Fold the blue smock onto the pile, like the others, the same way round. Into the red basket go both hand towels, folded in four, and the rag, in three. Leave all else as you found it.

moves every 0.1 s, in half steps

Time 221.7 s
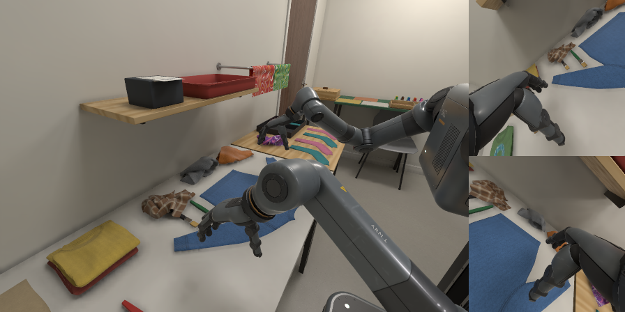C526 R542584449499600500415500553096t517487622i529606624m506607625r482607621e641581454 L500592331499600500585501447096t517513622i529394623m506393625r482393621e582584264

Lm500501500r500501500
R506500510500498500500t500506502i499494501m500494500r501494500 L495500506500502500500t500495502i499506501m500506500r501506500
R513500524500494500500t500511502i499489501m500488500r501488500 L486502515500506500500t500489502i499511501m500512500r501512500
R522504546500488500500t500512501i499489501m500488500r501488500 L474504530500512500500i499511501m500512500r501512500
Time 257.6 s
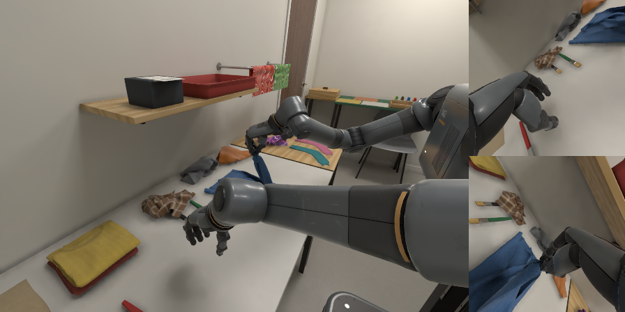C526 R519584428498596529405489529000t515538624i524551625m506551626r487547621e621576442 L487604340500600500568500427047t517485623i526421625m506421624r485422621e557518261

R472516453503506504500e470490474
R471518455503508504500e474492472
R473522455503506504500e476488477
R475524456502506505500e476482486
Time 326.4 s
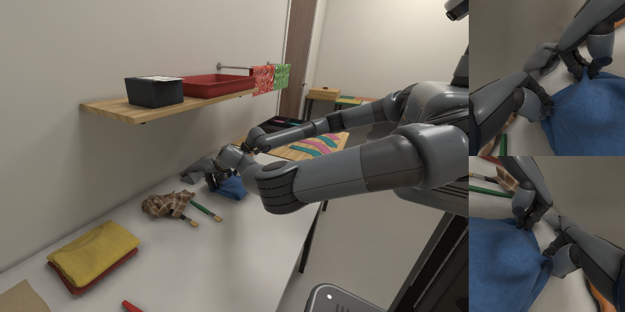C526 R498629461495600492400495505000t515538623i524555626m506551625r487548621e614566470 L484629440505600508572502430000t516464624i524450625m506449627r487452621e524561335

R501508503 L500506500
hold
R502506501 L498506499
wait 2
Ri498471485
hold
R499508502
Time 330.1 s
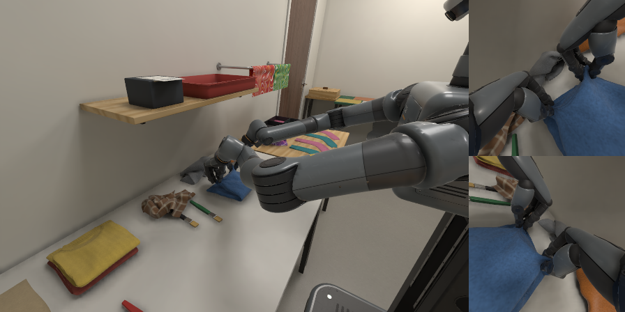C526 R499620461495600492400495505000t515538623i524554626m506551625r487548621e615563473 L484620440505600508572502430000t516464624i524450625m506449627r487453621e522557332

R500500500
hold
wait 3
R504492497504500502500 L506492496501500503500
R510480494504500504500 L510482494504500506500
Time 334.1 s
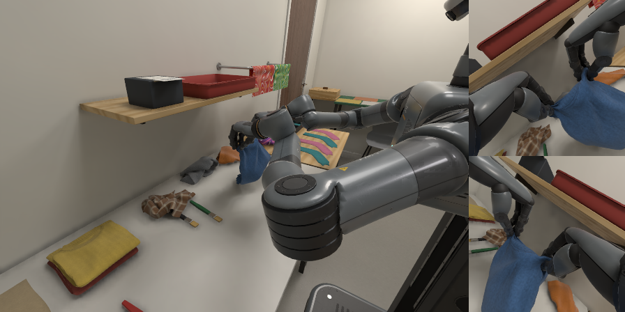C526 R521574448455589500412455516000t515539623i524555626m506551625r487548621e645564481 L507574425476590538563544436000t516464624i524450625m506449627r487453621e522549301

R501494498499500502500
R500500500 L500500500
hold
hold
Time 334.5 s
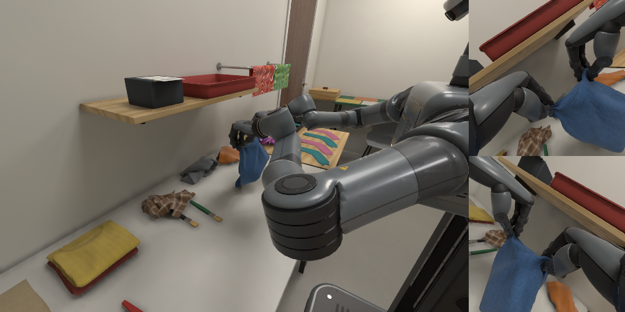C526 R521573448454589499412455516000t515539623i524555626m506551625r487548621e645564481 L507574425476589538563544436000t516464624i524450625m506449627r487453621e522548301

hold
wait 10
R507502495501500498500 L507502495
R516506490500500496500 L516508490498502499500
R526512484498500495500 L525512486496502496500
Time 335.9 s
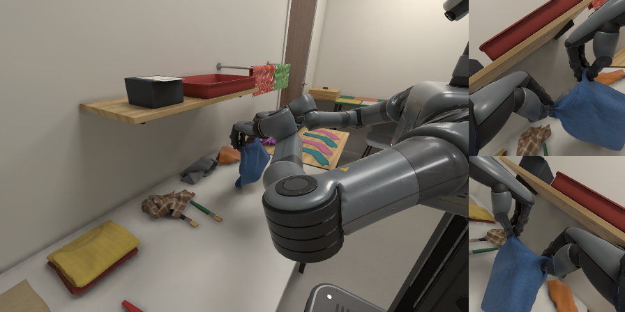C526 R523574447455589500412456516000t515539623i524555626m506551625r487548621e646564481 L508574424477590538563543435000t516464624i524450625m506449627r487453621e523549300

R530516479499500493500 L531516482494500495500
R533520478499498493500 L532520480494500495500
R532522480499498493500 L530524479494500495500
R529524481498500490500 L530524479494500495500
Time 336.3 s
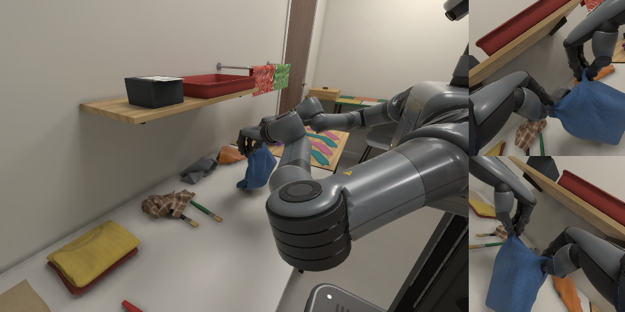C526 R529579442460592499410461516000t515539623i524555626m506551625r487548621e650564481 L515579420480592534564538433000t516464624i524450625m506449627r487453621e524549298

R529524481498500490500 L531526482492502494500
R529526481498498490500 L529526483492502494500
R527526482499498488500 L529528483491502491500
R526526484498500486500 L529528483489500490500e500498496
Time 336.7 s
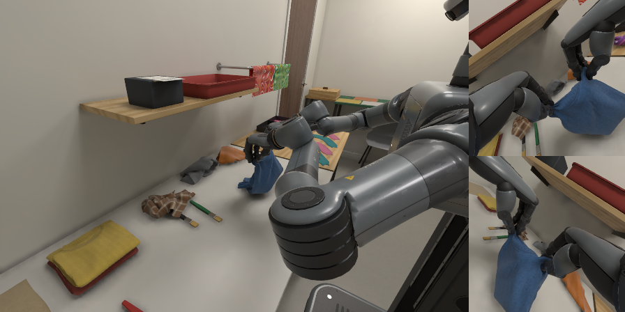C526 R536584438467594497407468516000t515538623i524555626m506551625r487548621e652565481 L522584416485595529565531431000t516464624i524450625m506449627r487453621e525551296

R525528481498498486500 L526528484489500490500e499496502
R524532483498498486500 L525530486489502490500
R520532487496498485500e499496502 L520532487489502490500
R507534495497500487500e493498501 L508536497491502491500
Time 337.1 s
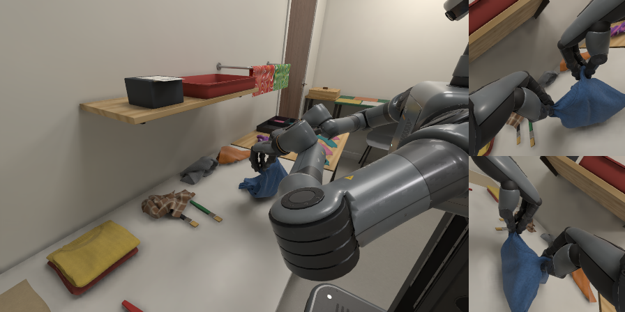C526 R541591435478597495404478515000t515538623i524554626m506551625r487548621e653565481 L527591412493597521566521428000t516464624i524450625m506449627r487453621e525551296

R493534505500500491500 L493534505492500494500
R477528515 L478528514
R471520519 L469520518
R473512518498500499500 L473512518
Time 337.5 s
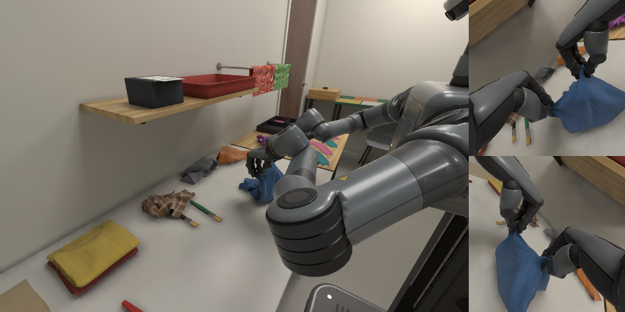C526 R537597437482598495403483515000t515538623i524554626m506551625r487548621e650566480 L523598415495598517567516428000t516464624i524450625m506449627r487453621e524553299

R480506513 L480506513
R488502505 L490502506
hold
L500498500
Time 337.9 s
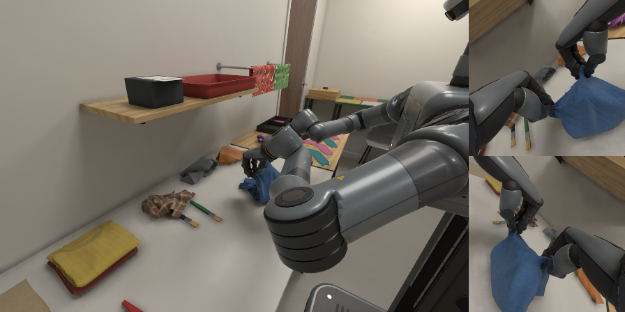C526 R535598439482598494403483516000t515538623i524554626m506551625r487548621e648566480 L521598417495598517567516428000t516464624i524450625m506449627r487453621e524553300

hold
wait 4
R504492504 L503492504
R508484511 L506484510
R511474519 L511474519
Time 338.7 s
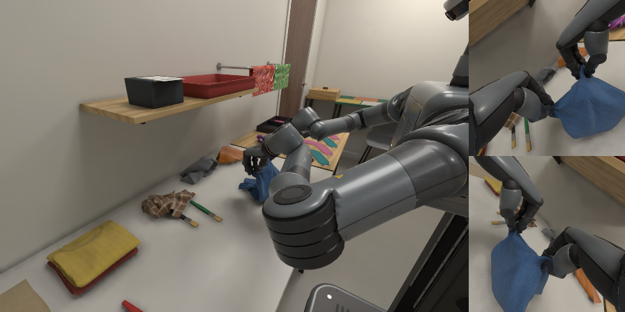C526 R536596440482598495403483516000t515538623i524554626m506551625r487548621e649565481 L522596418495598518567516428000t516464624i524450625m506449627r487453621e523553301

R515470523 L515470523
R518468527 L518468527
R520472528 L518472527e489490532
R521476530 L518478531500502500500
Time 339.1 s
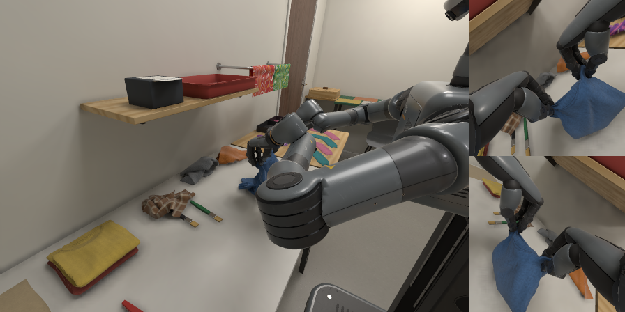C526 R540590446482598494403483516000t515538623i524554626m506551625r487548621e654559483 L525590424495598518567516427000t516464624i524450625m506449627r487453621e521552308

R521482535 L521484535
R523492536501504498500 L524492537500504500500
R524498537501506498500 L524498537500506500500
R523500538500508500500 L524500537500508500500
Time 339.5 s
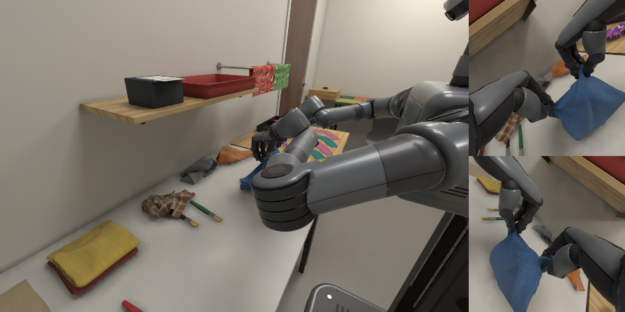C526 R544588454482598495403483519000t515538623i524554626m506551625r487548621e661553484 L530589432496598517564516425000t516464624i524450625m506449627r487453621e520553317

R523500538500508500500 L523500538502508501500
R526500537501508498500t508541477e533466501 L523500538502508501500
R524498537501508498500 L524500537502508501500
R524500537498508499500 L524498537500508500500e499496538
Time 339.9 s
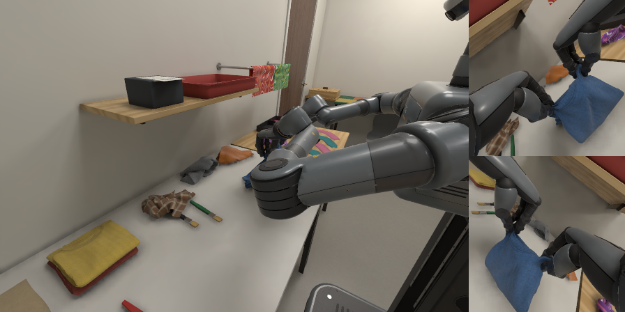C526 R550588462482598496404483525000t515538623i524554626m506551625r487548621e669547484 L535589440496598519559517421000t516464624i524450625m506449627r487453621e520555325

R524500537498508499500 L523500536500508500500
R523500538 L524500537502506501500
R523502538501504498500 L523502538502504501500
R522508537 L520508537
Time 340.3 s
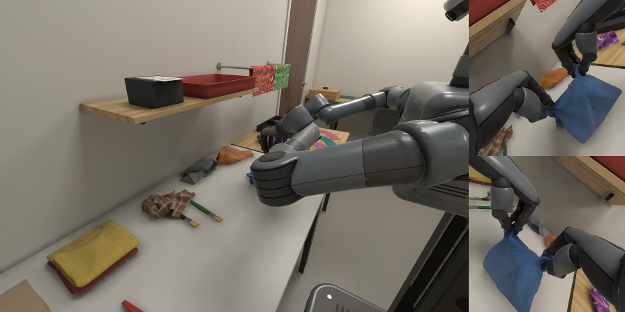C526 R555589471483598497405484528000t515539623i524554626m506551625r487548621e675540483 L540589448497598519556517419000t516464624i524450625m506449627r487453621e521555333

R521514535500502500500 L518514536500502500500
R518520536 L517520533
R517524533 L515522532
R512520526 L512520526
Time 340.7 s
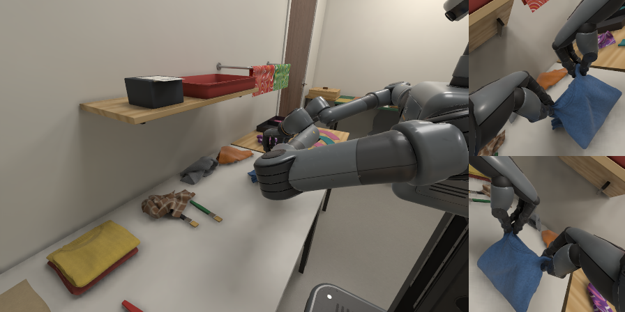C526 R558593478482598497406484529000t515539623i524554626m506551625r487548621e679536482 L544593455497598519556517419000t516464624i524450625m506449627r487453621e524557341

R509514518 L509514518
R505506509 L505508509
hold
L501500498
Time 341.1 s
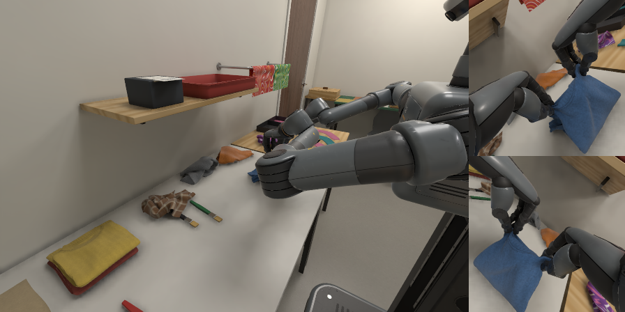C526 R559594480482598497406484529000t515539623i524554626m506551625r487548621e680535481 L545595457497598519556517419000t516464624i524450625m506449627r487453621e525558344

Le497492501
R500500500
hold
hold
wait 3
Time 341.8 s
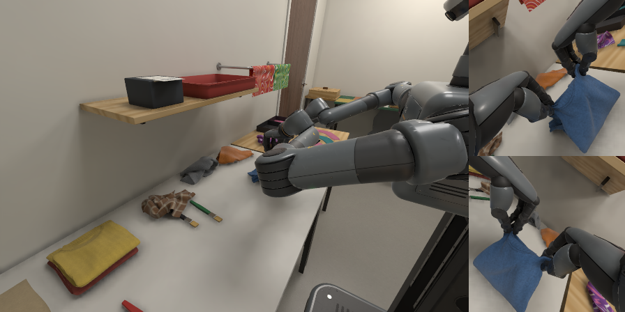C526 R559594480482598497406484529000t515539623i524554626m506551625r487548621e680535481 L545595457497598519556517419000t516464624i524450625m506449627r487453621e525557344

hold
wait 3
R496504504 L496504504
R488510510 L489508508
R480518514 L483516512
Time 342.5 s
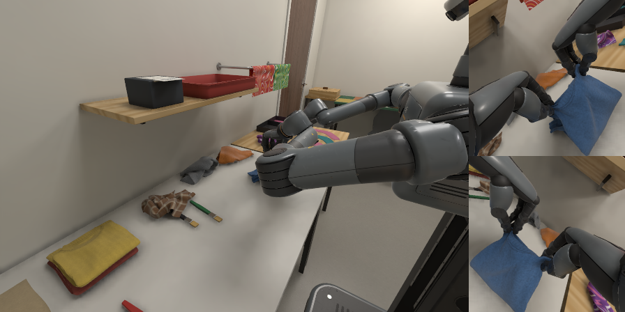C526 R557596481482598497406484529000t515539623i524554626m506551625r487548621e679537482 L543596458497598519556517419000t516464624i524450625m506449627r487453621e525558344

R476524517 L479520516
R473526518 L478522518
R473528518 L479522516
R476528517 L480522514
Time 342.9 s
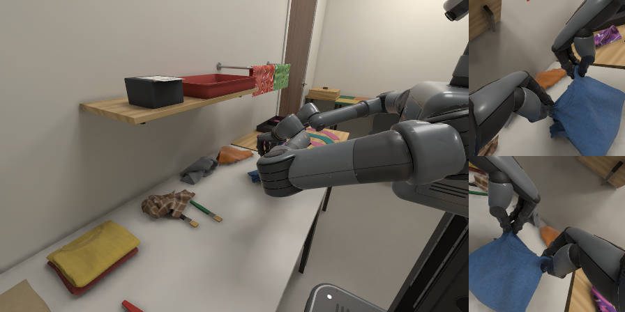C526 R552602485482598497406484529000t515539623i524554626m506551625r487548621e674546483 L538601462497598519556517419000t516464624i524450625m506449627r487453621e526559345

R476528517 L479522516
R476528517 L479522516
R476528517499500497500 L480524514498502499500
R478530518498500495500 L480524514496502498500
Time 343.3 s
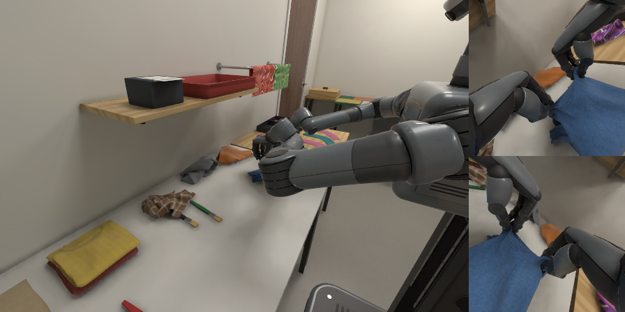C526 R547608489484599496405486529000t515539623i524554626m506551625r487548621e668552483 L534606466498598518555516418000t516464624i524450625m506449627r487453621e527560347

R478530518498500495500 L479524516495504497500
R478532518499500493500 L479524516493504496500
R479532516499500493500 L480524514493504496500e504490520
R479530516499498493500 L481524515495504497500e505490518
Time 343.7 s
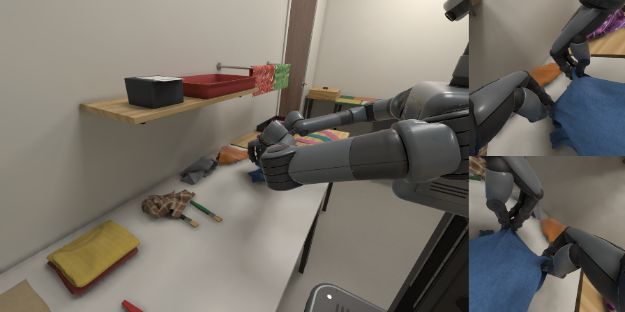C526 R542615492489599494405491529000t515539623i524554626m506551625r487548621e661556483 L530611469501599513553510416000t516464624i524450625m506449627r487453621e528559352

R480532514499498493500 L481524515496504496500
R480532514499500493500 L481526515496506496500
R481534515497500492500 L482526514495504497500
R485526513498500495500 L486522511495504497500
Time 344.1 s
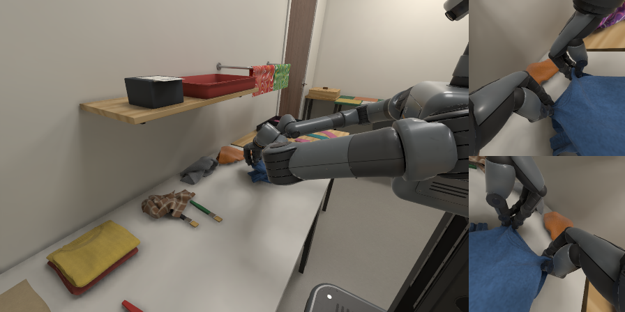C526 R538622496495600493404497528000t515539623i524554626m506551625r487548621e653559483 L526617472504600509551506414000t516464624i524450625m506449627r487453621e530558356

R489518508499500497500 L492514507
L495506502498500499500
R499502502
hold
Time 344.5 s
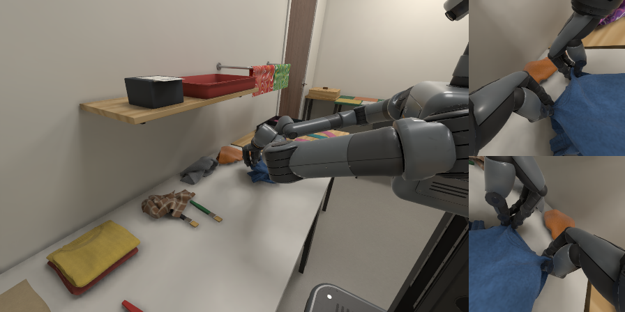C526 R537624496495600493404498528000t515539623i524554626m506551625r487548621e651561483 L525618473505600507550504414000t516464624i524450625m506449627r487453621e531558358

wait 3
Rt508540478i498472486m500487492 L500500500
R497498501t505525488i499485493m500497496r499509501
Rt502497498i501510500m500516499r498522502
R495498502t502478500i502521499m500521500r498524501
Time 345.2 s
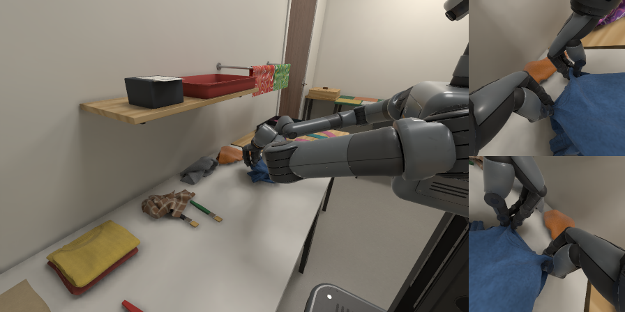C526 R536624497495600493404498528000t515540622i524557626m506555624r487556622e651561483 L525618473505600507550504414000t516464624i524450625m506449627r487453621e532558358

R495498502t502473501i502521499m500525500r498523499
R493498501t501476501i502518498r499512498
R495498502t500491500i501507499m500508500r499506499
R495498502
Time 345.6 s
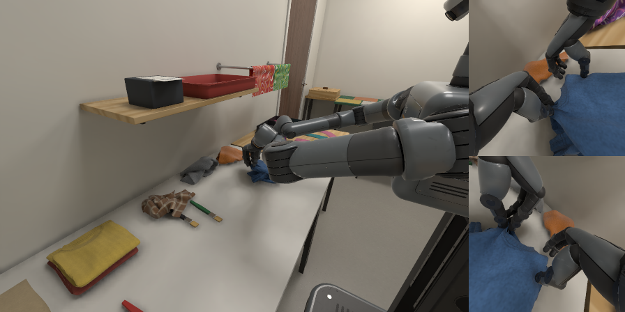C526 R535624497495600493404498528049t517513623i527579624m506579624r485578621e649561483 L525618473505600507550504414000t516464624i524450625m506449627r487453621e531558358

R495498502t500501500r500501500
R493498501t500501500i500499500
hold
R497498501
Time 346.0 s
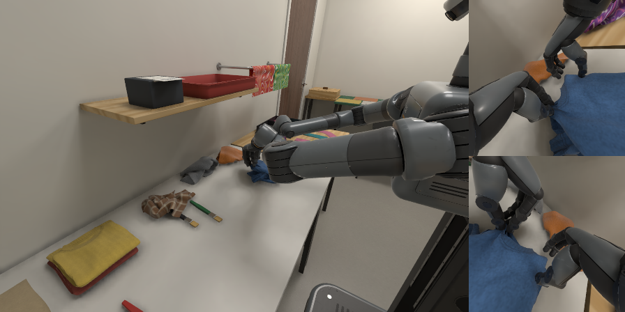C526 R534623497495600493404498528048t517514623i526579624m506579625r485579621e648561483 L525618473505600507550504414000t516464624i524450625m506449627r487453621e531558358

hold
hold
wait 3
R494496504
R488492510
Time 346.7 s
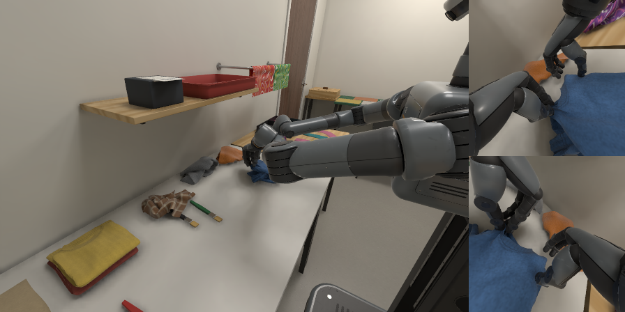C526 R533623498495600493404498528048t517515623i526578624m506579625r485579621e648561483 L525618473505600507550504414000t516464624i524450625m506449627r487453621e531558358

R488484514
R493476514
R501470516
R509468518
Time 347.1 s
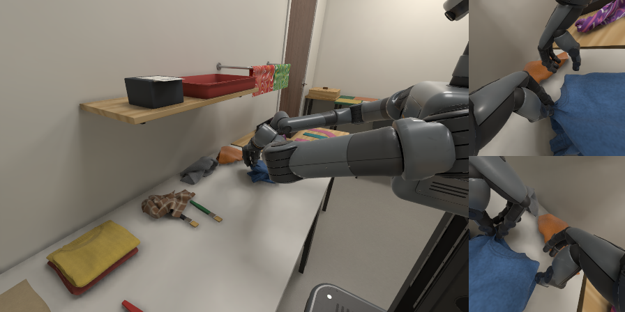C526 R532618501495600493404498528048t517515623i526578624m506579625r485579621e646559484 L525618473505600507550504414000t516464624i524450625m506449627r487453621e531558358

R512468517e511474510
R513468515
R510474512
R509482509
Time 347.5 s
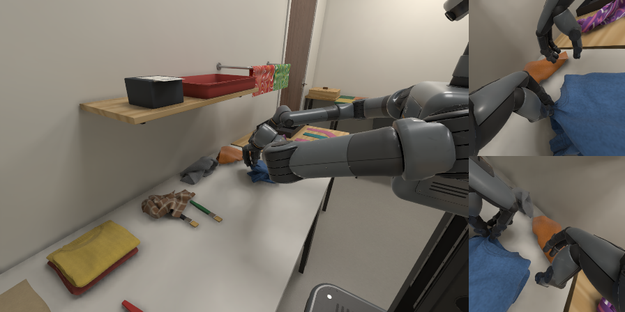C526 R534612504495600493404497528048t517515623i526578624m506579625r485579621e649554485 L525618473505600507550504414000t516464624i524450625m506449627r487453621e531558358

hold
R501498503
hold
hold
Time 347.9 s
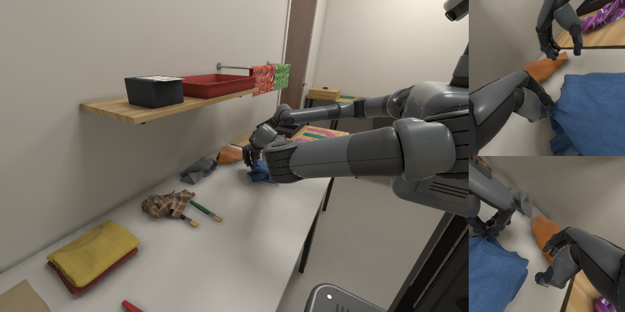C526 R535611505495600493404497528048t517515623i526578624m506579625r485579621e649553485 L525618473505600507550504414000t516464624i524450625m506449627r487453621e531558358

L504488497500502500500
L510476494
L518462491497502501500
L524454487496502503500
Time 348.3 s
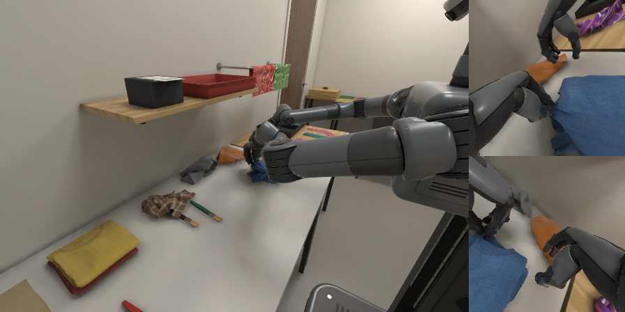C526 R535611505495600493404498528048t517515623i526578624m506579625r485579621e649553485 L527614472505600507549504413000t516464624i524450625m506449627r487453621e530557356

L528452485496504503500
L530454484e486476488
L532456480497504501500
L535458479496504503500
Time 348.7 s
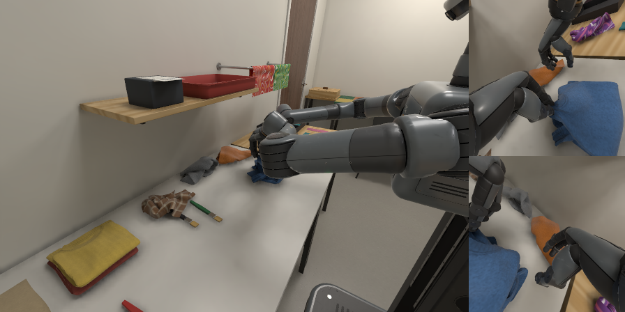C526 R535611505495600493404497528048t517515623i526578624m506579625r485579621e649553485 L533604468503600505547503412000t516464624i524450625m506449627r487453621e527552354

L537460478496506503500
L537462478496506500500
L538464477496506500500
L541466476496506503500
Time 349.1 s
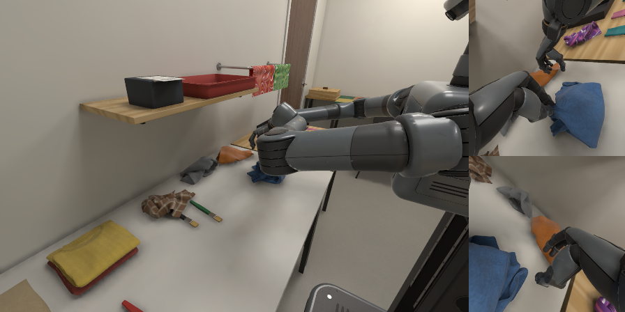C526 R535611505495600493404498528048t517515623i526578624m506579625r485579621e649553485 L541596463502600503543501410000t516464624i524450625m506449627r487453621e525549352

L542472474496508503500e492482494
L545478473496508503500
L547490472497508501500
L548500470498508499500
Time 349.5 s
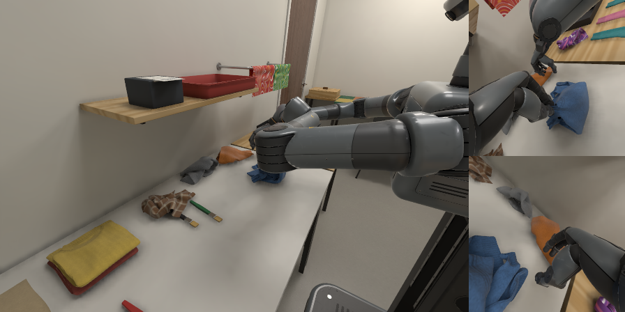C526 R535611505495600493404498528048t517515623i526578624m506579625r485579621e649553485 L551591457500600501538501408000t516464624i524450625m506449627r487453621e524547350

L546512469498508499500
L545518471498508499500
L545524473500508500500
L544528475500508500500e500512491
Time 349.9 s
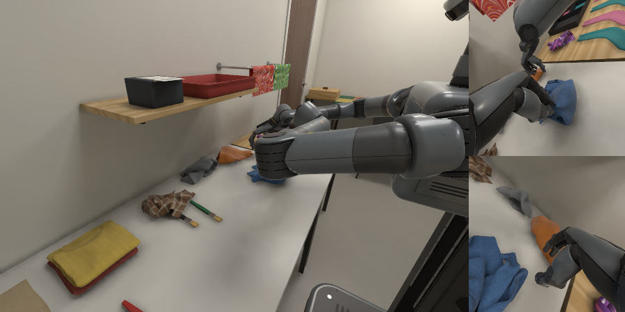C526 R535611505495600493404498528048t517515623i526578624m506579625r485579621e649553485 L561595451500600500533500406000t516464624i524450625m506450626r487453621e523550348

L542532474498510499500
L540532473498510499500
L539534475499508497500
L538536477498506495500
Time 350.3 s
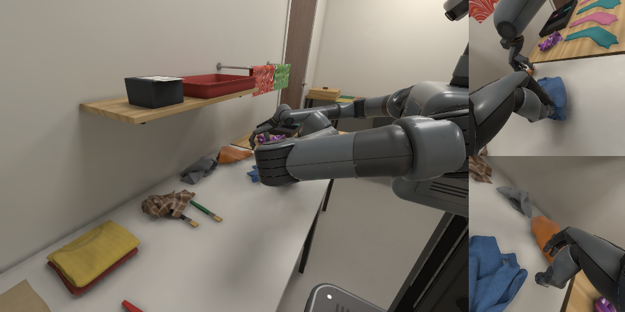C526 R535611505495600493404498528048t517515623i526578624m506579625r485579621e649553485 L569602445501600499527499404000t516464624i524450625m506450626r487453621e524554346

L536538477498506495500
L534540477497506496500
L533542478497508496500
L530546479498508495500
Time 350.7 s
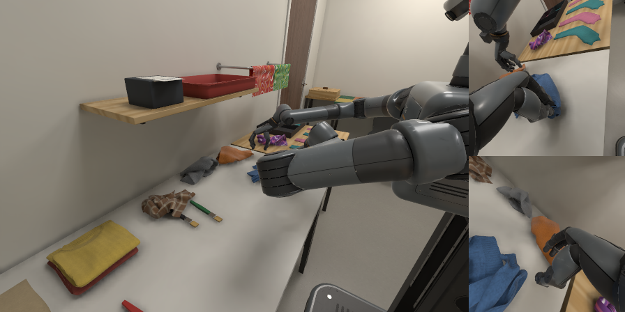C526 R535611505495600493404498528048t517515623i526578624m506579625r485579621e649553485 L577611440504600498522497402000t515464624i524450625m506450626r487453621e526559344

L527548482498506495500e506518492
L524546483496504496500
L518538486497504496500
L512528490499504497500
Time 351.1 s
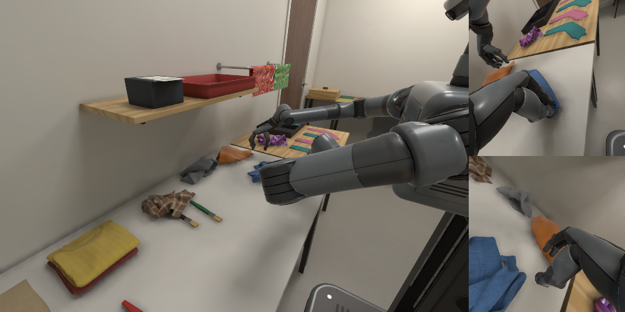C526 R535611505495600493404497528048t517515623i526578624m506579625r485579621e649553485 L582620437507600495518494402000t515464624i524450625m506450626r487453621e527563343

L507514495
hold
hold
hold
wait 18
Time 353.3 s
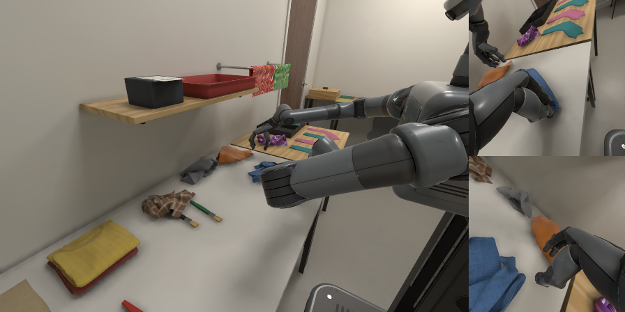C526 R535611505495600493404498528048t517515623i526578624m506579625r485579621e649553485 L583622436507600495517494402000t515464624i524451625m506450626r487453621e528564342

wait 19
Lt509459477
hold
hold
hold
hold
hold
hold
hold
hold
hold
hold
hold
hold
Lm500517490
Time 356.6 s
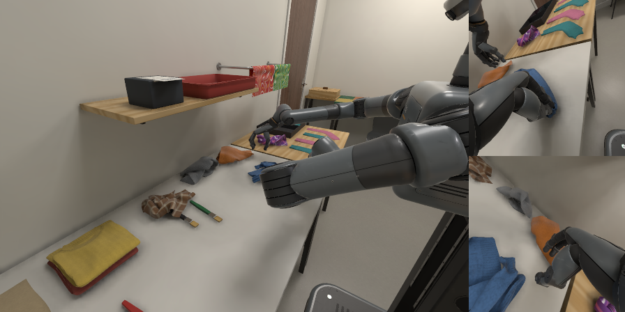C526 R535611505495600493404498528048t517515623i526578624m506579625r485579621e649553485 L583622436507600495517494402000t513460623i523453624m506448627r487453621e528564342

hold
hold
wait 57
R495496484503504499500t500498501i500502501m500502500r500502500
R486492464504510497500t500494501i501507501m500506500r499507500
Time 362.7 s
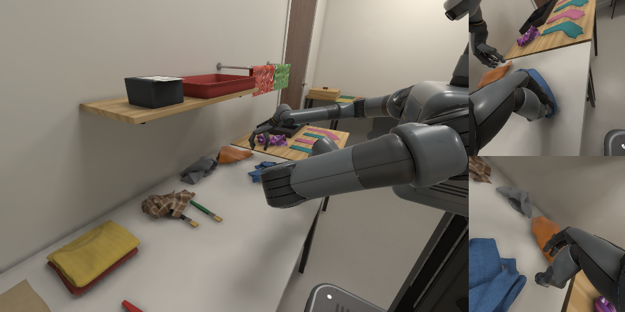C526 R534610503496600494405498530050t517513624i527580625m506580625r484580621e649553485 L583622436507600495517494402000t513459623i523454624m506447627r487453621e528564342

R479490443504516496500t500494500i501506500
R475488429507518495500
R474490422509520495500
R476494421507522495500
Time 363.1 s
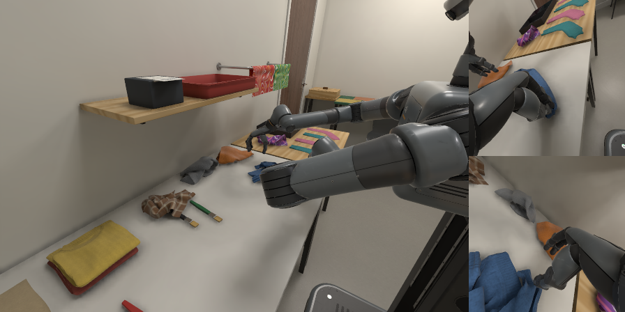C526 R529609488499600499410500543060t517508623i527585625m506585625r484585621e644558484 L583622436507600495517494402000t513459623i523454624m506447627r487453621e528564342

R481498421504520497500
R485500421503516499500
R489506419500514500500e469520487
R491506420500512500500
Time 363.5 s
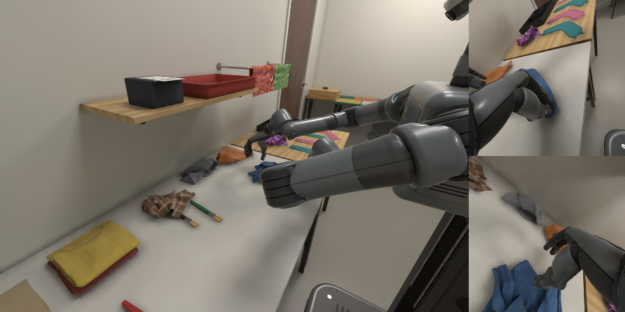C526 R526609471500600500416500554060t517508623i527585625m506585625r484585621e637563481 L583622436507600495517494402000t513459623i523454624m506447627r487453621e528564342

R492512420500514500500
R493518423500516500500
R497534443500514500500
R502548465500512500500
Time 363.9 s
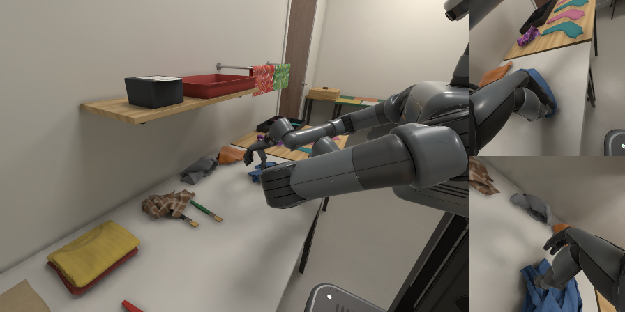C526 R525615457500600501422500563060t517508623i527585625m506585625r484585621e631570476 L583622436507600495517494402000t513459623i523454624m506447627r487453621e528564342

R503552484
R503542495
R500524500
hold
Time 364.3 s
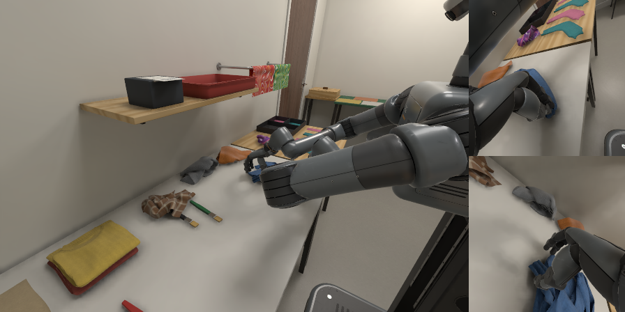C526 R525622456500600500423500564060t517508623i527585625m506585625r484585621e630574473 L583622436507600495517494402000t513459623i523454624m506447627r487453621e528564342

hold
hold
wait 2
Re496486509
Re492472516
